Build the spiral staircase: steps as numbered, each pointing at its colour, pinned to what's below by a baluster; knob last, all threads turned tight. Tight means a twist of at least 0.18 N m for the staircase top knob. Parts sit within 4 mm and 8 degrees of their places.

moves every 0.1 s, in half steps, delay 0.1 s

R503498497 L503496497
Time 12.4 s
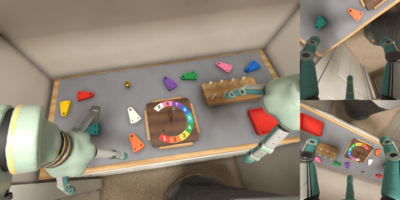C564 R551587277500600500400500497142t500418647i571541647m429541647e620533264 L453606262500600500600500504142t500582647i571459647m429459647e431550195

hold
L500498496
L499500494502498499500
L497502493501496497500
L497504488502494495500
L495506485502492495500e492516486
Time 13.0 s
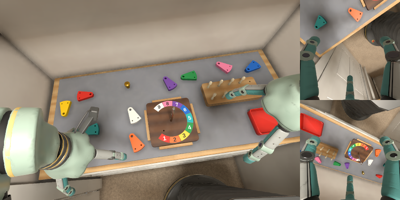C564 R551587277500600500400500497142t500418647i571541647m429541647e620533264 L453606261501600500600499505142t500582647i571459647m429459647e431551194

L494510483503492492500e489522481
L494512481503490492500e488524479
L495516478502490490500e486532478
L496520477503490488500e485540476
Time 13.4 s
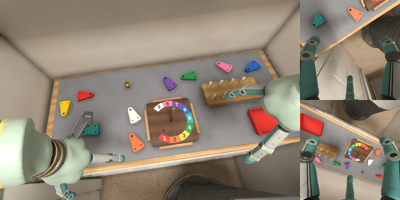C564 R551587277500600500400500497142t500418647i571541647m429541647e620533264 L451608259505600502599494510142t500582647i571459647m429459647e429554191

L499524478502490486500
L502526481501490484500
L508528483501490484500
L514532487502492481500
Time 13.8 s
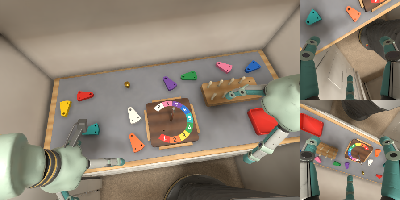C564 R551587277500600500400500497142t500418647i571541647m429541647e620533264 L451612256513599504598486515142t500582647i571459647m429459647e426561187

L520534491502492481500e481566493
L528536494502494479500e481572498
L535536499502498479500e483574512
L541534503502500479500e486572517
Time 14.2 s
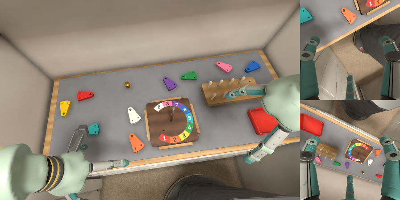C564 R551587277500600500400500497142t500418647i571541647m429541647e620533264 L454618255524597506595476519142t500582647i571459647m429459647e423571185

L548532509501504482500e486574528
L557528514501506482500e490570540
L563524517501508484500e491564548
L569520521500512485500
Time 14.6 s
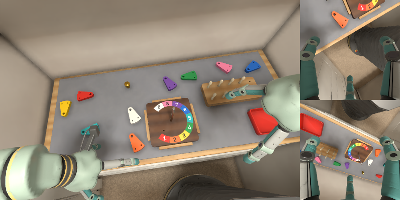C564 R551587277500600500400500497142t500418647i571541647m429541647e620533264 L462623257534594505592465517142t500582647i571459647m429459647e421582188

L572514522500514487500
Re496502502 L574510523500516491500e501542570
L574504523499516494500e503530573
L577498524501518497500e508516580
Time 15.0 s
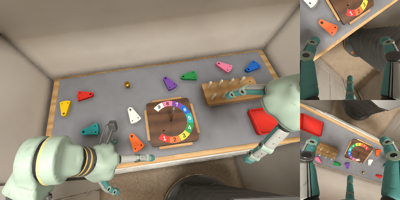C564 R551587277500600500400500497142t500418647i571541647m429541647e620533264 L473626261541591503591459511142t500582647i571459647m429459647e421591197

Re495498504 L581492523500520500500e513506586
Re496500502 L575488519500520504500e516494583
Re495502498 L568484515502520508500e517484580
Re495504498 L563482513503520512500e520474577
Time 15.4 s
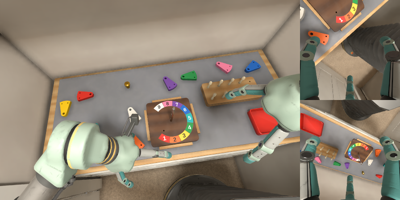C564 R551587277500600500400500497142t500418647i571541647m429541647e620532265 L485626264541591498591459501142t500582647i571459647m429459647e422593209

L556478512502518514500e522464573
L550478508503516516500e524456566
L545476506502514519500e522448558
L537478503503512521500e527442554
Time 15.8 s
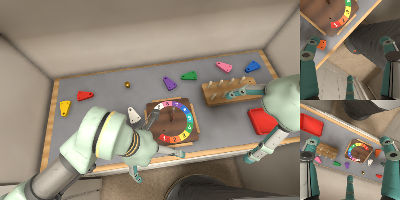C564 R551587277500600500400500497142t500418647i571541647m429541647e620533264 L493623266533594495594467491142t500582647i571459647m429459647e426588221

L531476501503512521500e525440546
L524478500503510521500e527442540
L520478500505508522500e526442532
L514478498505506522500e525442526
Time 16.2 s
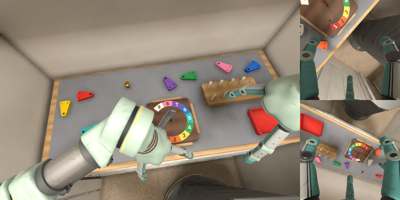C564 R551587277500600500400500497142t500418647i571541647m429541647e620532264 L498620267522598495596478485142t500582647i571459647m429459647e430579228

L510478498505504520500e524442520
L505478498505502520500e523446516
L504480498504502518500e521452512
L501482497503500516500e520458511
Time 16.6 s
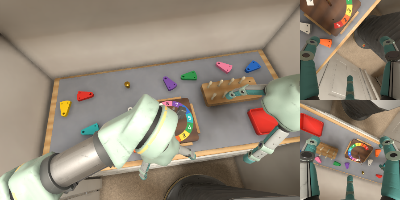C564 R551587277500600500400500497142t500418647i571541647m429541647e620532264 L499617267510599497598490482142t500582647i571459647m429459647e433569232

L501484497504500514500e516464506
L501486497503500512500e512468503
L501490497502500510500e511476504
L501492497e508482503
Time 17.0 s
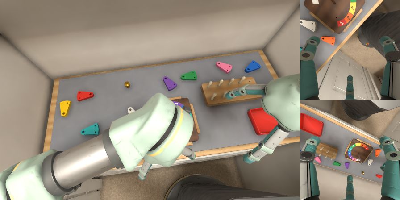C564 R551587277500600500400500497142t500418647i571541647m429541647e620532264 L498615267503600499598497482142t500582647i571459647m429459647e436563233

hold
L501496497501500502500
hold
hold
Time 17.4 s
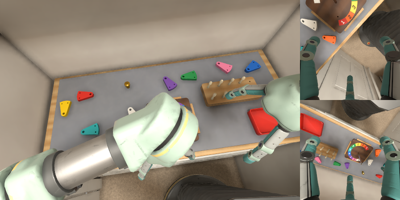C564 R551587277500600500400500497142t500418647i571541647m429541647e620532264 L498614267500600499598499482142t500582647i571459647m429459647e437561233

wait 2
L504496498
L505494496
hold
L505494496
hold
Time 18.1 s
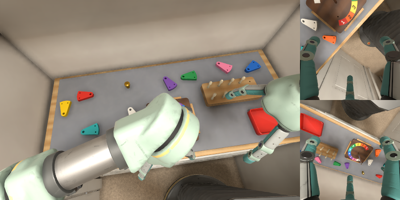C564 R551587277500600500400500497142t500418647i571541647m429541647e620532264 L498614267500600500598500482142t500582647i571459647m429459647e437560233

hold
hold
Rt500506500i495497500m505497500 L516504506t500494500i495503500m505503500
Rt500512500i490494500m510494500 L531512515t500488500i489506500m511506500
Rt500511500i490494500m510494500 L549522526t500488500i490506500m510506500
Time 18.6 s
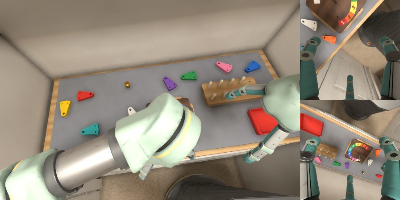C564 R551587277500600500400500497141t500422647i568539647m432539647e620532264 L499614267500600500598500482141t500579647i568461647m432461647e437560233

Rt500509499i491495499m509495499 L559526533t500491500i491505500m509505500
Rt500506500i491495500m509495500 L556526532t500494500i491506500m510506500
Rt500505500i490495500m510495500 L546520523t500495500i490506500m510506500
Rt500506500i490494500m510494500 L528512514t500495500i491506500m509506500
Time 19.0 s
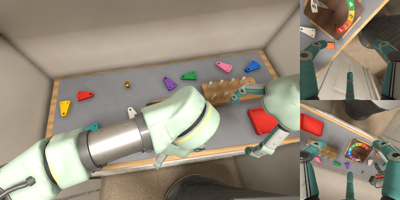C564 R551587278500600500400500497114t500434647i555532647m445532647e620532264 L507619272500600499598500482114t500566647i556468647m445468647e443560242

Rt500507500i490494500m510494500 Lt500494500i490505500m510506500
R501496497t500508500i490494500m510494500 Lt500493500i490505500m510506500
Rt500508500i490494500m510494500 Lt500492500i490505500m510505500
Rt500508500i490494500m510494500 Lt500491500i490506500m510506500
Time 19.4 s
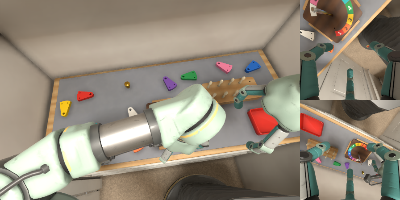C564 R551587277500600500400500497090t500442647i544525647m456525647e620532264 L510620274500600500598500482091t500559647i544474647m456475647e446560245

Rt500508500i490494500m510494500 Lt500491500i490506500m510506500
Rt500509500i489494500m511494500 Lt500491500i491505500m505503500
R503498497t500511500i489494500m511494500 Lt500491500i495503500m505503500
R505496496t500512500i489494500m511494500 Lt500488500i497502500m504502500
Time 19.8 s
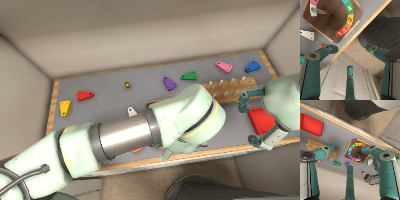C564 R551587278500600500400500497065t500452647i532518647m468518647e620532264 L510620274500600500598500482068t500548647i533481647m466480647e446560245

Rt500512500i489494500m511494500 Lt500499499i497502499m503501499
R505496496t500512500i490494500m510494500 Lt500495499i491505498m509505498
Rt500513500i495497500m505497500 Lt500498500i499501500m501500500
Rt500513500i496498500m504498500 Lt500492499i495503498m506504498
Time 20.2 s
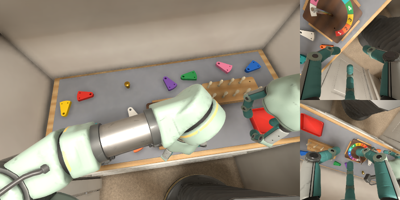C564 R551587277500600500400500497036t500468647i520512647m480512647e620532264 L510620274500600500598500482055t500541646i528484646m472484646e446560245

Rt500502500i497498499m503498499 Lt500498501i504498501m497498501
Rt500504498i492495496m508495496 Lt500498500
Rt500502499i498498499m502498499 B501503499
Rt500508498i494496497m506496497 Lt500499500 B503513497
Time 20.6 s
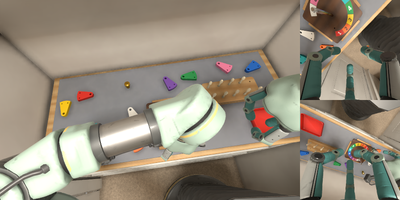C564 R551587277500600500400500497022t500475646i514508645m486508645e620532264 L510620274500600500598500482054t500537647i530483647m470483647e446560245

Rt500511496i490494495m510494495 B506527493
Rt500500501i503502502m497502502 B510540489
Rt500498501i503502501m497502501 B513550487
Rt500496503i509505504m491505504 B514555486
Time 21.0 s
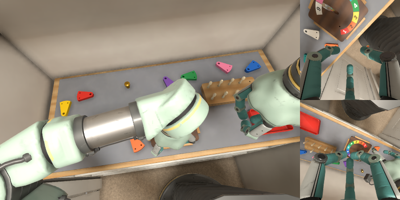C564 R542587280500600500400500499012t500482645i511506644m489506644e612532265 L501620277500600500598500479055t500536647i531482647m470482647e437561249

Ri505503502m495503502 B514556486
B513552487
B511544489
B508532491
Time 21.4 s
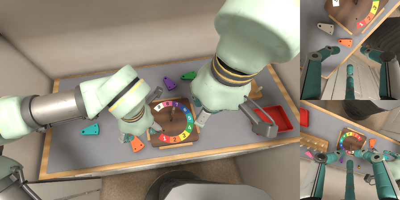C564 R521587286501600500400501503023t500480647i517509647m483509647e592532268 L480620285501600499597499476055t500536647i531482647m470482647e417561260

B505519495
hold
hold
hold
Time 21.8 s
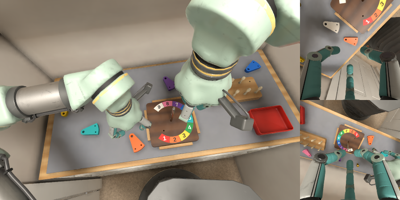C564 R516587288500600500400500504024t500480647i517510647m483510647e585532270 L475620288500600499597500475055t500536647i531482647m470482647e410560265

hold
hold
hold
hold
